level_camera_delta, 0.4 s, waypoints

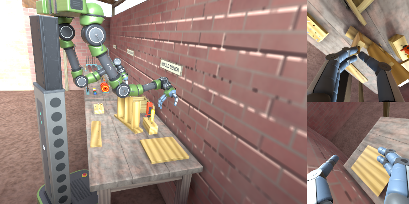R 130 424 1235, -15 58 -80, -85 35 40, 94, tips 0 -56 145, 12 55 147, -12 55 147. L -235 461 1689, 0 100 0, 90 0 -43, 1, tips 0 10 146, 12 -9 147, -12 -8 147. Base. Camera 745, 3 31 95, 100 -8 0

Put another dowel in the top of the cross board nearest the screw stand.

R500500500500500500501t500499501i500500500m500500500 L500509501500500500499t500498499i500503499m500499500 B500500500
